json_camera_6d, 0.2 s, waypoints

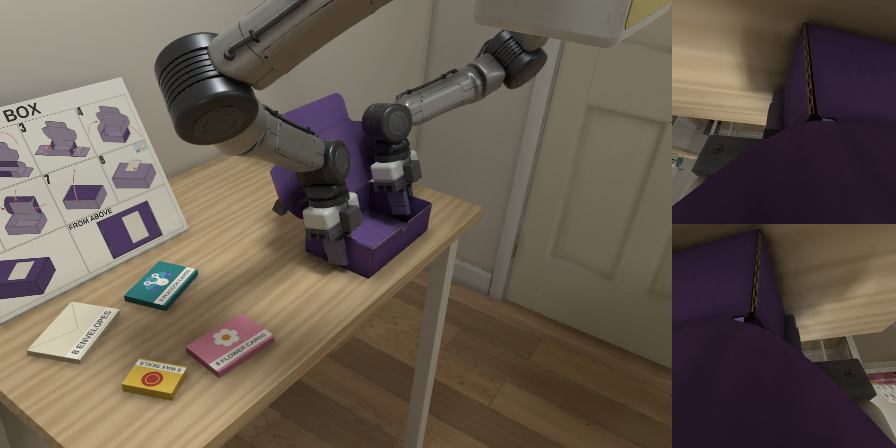R 132 -34 1206, 21 92 33, 58 -39 71, 6. L 8 56 1066, 18 92 36, 58 -39 71, 6. Base. Camera 1408, 5 -86 -51
{"right": {"position": [0.132, -0.034, 1.206], "rotation": [-0.784, -0.047, 0.619, 0.584, -0.392, 0.711], "gripper": 0.006}, "left": {"position": [0.008, 0.056, 1.066], "rotation": [-0.792, -0.086, 0.605, 0.585, -0.394, 0.709], "gripper": 0.006}, "base": [0.000, 0.000, 0.000]}

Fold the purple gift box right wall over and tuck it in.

{"right": {"position": [0.132, -0.023, 1.212], "rotation": [-0.781, -0.049, 0.622, 0.589, -0.389, 0.709], "gripper": 0.004}, "left": {"position": [0.010, 0.064, 1.067], "rotation": [-0.778, -0.051, 0.626, 0.593, -0.390, 0.704], "gripper": 0.007}, "base": [0.000, 0.000, 0.000]}
